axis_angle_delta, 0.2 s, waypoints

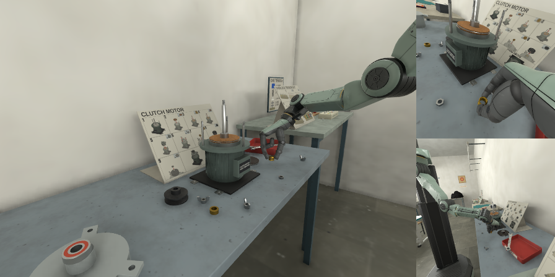R 398 466 54, -34 -7 -94, -21 98 0, 8, tips 20 35 148, 21 72 150, 8 53 78, -13 50 70. Base. Camera -434 366 337, 88 42 -24, 42 -91 -4

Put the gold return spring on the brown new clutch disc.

position: -1.0 0.9 4.2; rotation: -0.43 0.87 0.24 0.2; gripper: 0.0; thumb: 0.0 1.0 -0.2; index: 0.2 -0.9 -0.3; middle: 0.0 0.1 -0.2; ring: 0.0 0.1 -0.2
base: 0.0 0.0 0.0
